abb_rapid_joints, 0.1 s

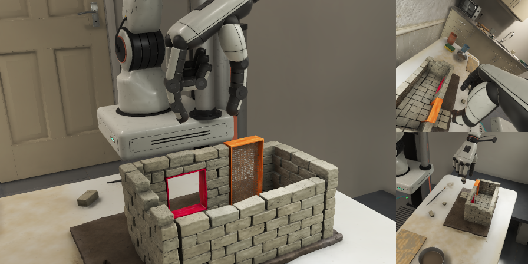R joints -99 17 95 -66 97 86, 113 540 189, 0 1 -100, 99 -11 0, 43, tips 22 20 177, 22 108 178, 9 62 106, -14 57 94, -30 55 85. Torso joints 370. Camera 389 1142 362, -38 -87 -31, -91 41 -4
MoveAbsJ [-98.8,16.9,95.0,-65.6,96.9,85.8], vmax, fine, tool0;
g_MoveTo 43.1;
Set_thumb [21.7,20.2,176.6];
Set_index [21.9,107.6,178.3];
Set_middle [8.6,61.5,105.8];
Set_ring [-14.2,57.1,94.3];
Set_little [-30.0,55.4,84.8];
Set_torso [370.1];

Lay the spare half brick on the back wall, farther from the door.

MoveAbsJ [-97.5,15.3,100.8,-64.6,93.5,90.0], vmax, fine, tool0;
g_MoveTo 29.8;
Set_thumb [21.7,30.3,176.6];
Set_index [21.8,100.0,178.3];
Set_middle [8.6,61.6,105.7];
Set_ring [-14.0,57.1,93.9];
Set_little [-29.6,55.3,84.7];
